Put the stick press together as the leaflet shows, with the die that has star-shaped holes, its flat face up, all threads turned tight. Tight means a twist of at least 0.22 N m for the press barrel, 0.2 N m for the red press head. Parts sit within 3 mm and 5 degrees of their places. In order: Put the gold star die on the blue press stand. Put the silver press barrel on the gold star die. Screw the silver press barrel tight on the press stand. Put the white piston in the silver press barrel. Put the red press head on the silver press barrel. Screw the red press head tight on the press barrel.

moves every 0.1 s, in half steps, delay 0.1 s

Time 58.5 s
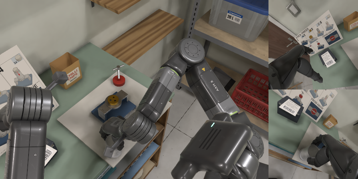C549 R484691356500600500428500569046t515516624i524576625m506576625r490540563l479540556e545633404 L431639335500600500588500452096t515512623i521394624m504394625r487393622l472396602e459628253

R501438542497490503500i499492499r500500497l500500498
R502432566495484503500e576502538
R500432584495478503500r500501497l500501498e587514543
R499434592494476504500e587522541
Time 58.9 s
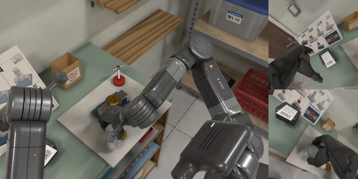C549 R483681363499600498423500564045t515516624i524576625m506576625r490540559l479540554e554632409 L431639334500600500588500452096t515512623i521394624m504394625r487393622l472396602e459628253

R499436594494476506500e577528534
R499440594494476506500t500515498r500501499l500501498e567528526
R499452594492474504500e558532523
R497466600492474504500e550536521
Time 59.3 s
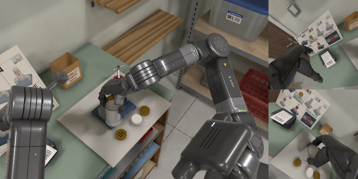C549 R483669381497600493414501551045t515516624i524576625m506576625r490541557l478541552e570637415 L431639335500600500588500452096t515512623i521394624m504394625r487393622l472396602e459628253

R498488596494476504500t501515498r499501499e541532516
R498506590496480505500e533538515
R498514571497484503500e524528510
R500516544497490501500e513520506
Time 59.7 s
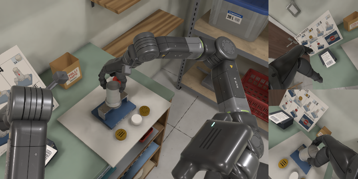C549 R482666399496599488407500537045t514516624i524576625m506576625r490542556l478542551e579643419 L431639335500600500588500452096t515512623i521394624m504394625r487393622l472396602e459628253

R500510519e507514504
R500502506e499508502
Re500500500
R501498496502500501500
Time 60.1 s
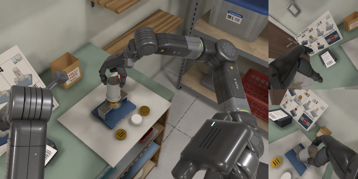C549 R482669406496599487405500533045t514516624i524576625m506576625r490542556l478542551e580646420 L431639335500600500588500452096t515512623i521394624m504394625r487393622l472396602e459628253

hold
hold
hold
hold
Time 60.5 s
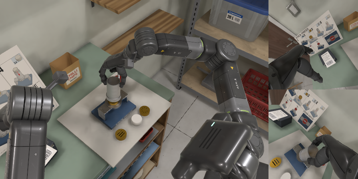C549 R482669406495599487405500533045t514516624i524576625m506576625r490542556l478542551e581646420 L431639335500600500588500452096t515512623i521394624m504394625r487393622l472396602e459628253

hold
R499496496
hold
hold
R501496496
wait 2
R501500498498500499500
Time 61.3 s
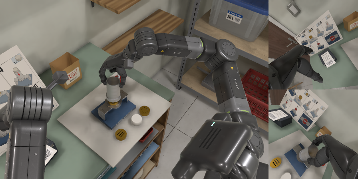C549 R482669405495599487405500533045t514516624i524576625m506576625r490542556l478542551e580646420 L431639335500600500588500452096t515512623i521394624m504394625r487393622l472396602e459628253

R501506498496500501500
R501510498
R501510496497500501500t503515498r500501500
R501508496
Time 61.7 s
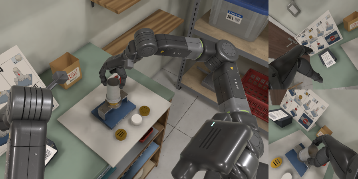C549 R482670405495599485405500533045t514516624i524576625m506576625r490542556l478542551e581647420 L431639335500600500588500452096t515512623i521394624m504394625r487393622l472396602e459628253

R501508496
R500504494
R499502491
R498500487507498498500
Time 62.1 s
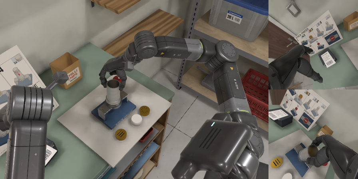C549 R482672405495599485405500533045t516515624i524576625m506576625r490543556l478542551e581648420 L431639335500600500588500452096t515512623i521394624m504394625r487393622l472396602e459628253

R497500484514500496500t500515498
R495500484519500494500
R496500486519500494500
R499502491
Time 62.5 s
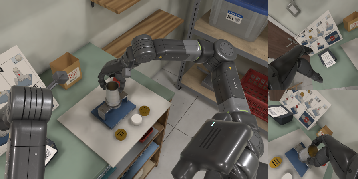C549 R481673403498600494405500532045t515515624i524576625m506576625r490543556l478542551e579646420 L431639335500600500588500452096t515512623i521394624m504394625r487393622l472396602e459628253

R500504494507500498500
hold
hold
R501500496
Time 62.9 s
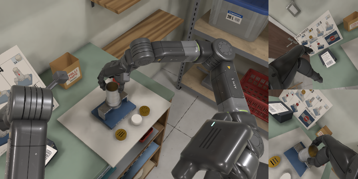C549 R481674403499600498405500533045t515516624i524576625m506576625r490543556l478542551e577645419 L431639335500600500588500452096t515512623i521394624m504394625r487393622l472396602e459628253

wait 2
R501500496500524500500t501516498i500492499
R501500496500550500500
R501500496500580500500
R501500496500598500500t503516497e442458477
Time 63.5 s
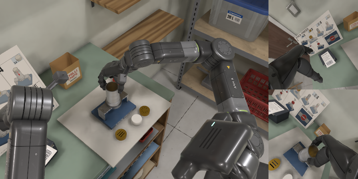C549 R481674403499600498411500545045t513516624i524576625m506576625r490543556l478542551e576644419 L431639335500600500588500452096t515512623i521394624m504394625r487393622l472396602e459628253

R501500496500612500500
R501500496500614500500
R499500496500612500500e414444449
R499500496501612498500t505516498e422418430
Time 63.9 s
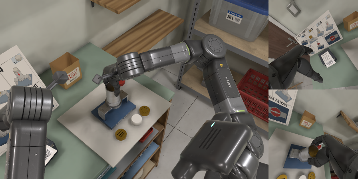C549 R481674403498600498458501591045t513516624i525576625m506576625r490543556l478542551e564637414 L431639335500600500588500452096t515512623i521394624m504394625r487393622l472396602e459628253

R501500496501614498500e426404412
R501500496501614498500e424424410
R501500496500616500500e421460421
R499500497500612500500e423486433
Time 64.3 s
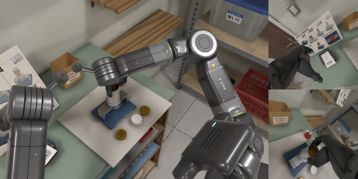C549 R481674403498600500530501595045t515516624i525576625m506576625r490543556l478542551e550621400 L431639335500600500588500452096t515512623i521394624m504394625r487393622l472396602e459628253

R499500497500604500500e430500443
R501500498500594500500e439496442
R501500498500576500500e452494446
R501500498502556501500e463492452
